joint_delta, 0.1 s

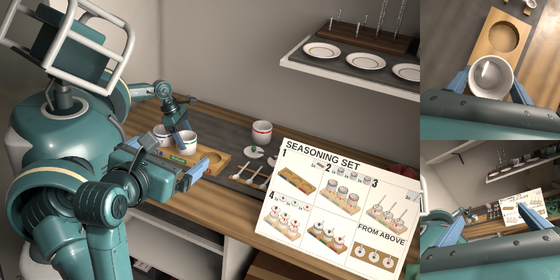R joints 49 48 31 132 -62 89 19, 278 -225 569, 45 88 -15, 88 -47 -11, 110. L joints -47 49 47 99 -99 67 -44, 280 564 75, 42 -15 -89, -33 -95 1, 73. Torso joints 501. Base. Camera 320 -978 1089, 2 84 -55, 100 0 4

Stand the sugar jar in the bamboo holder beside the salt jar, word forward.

R500500501500500500500500 L503499492496498494497491 B500500500
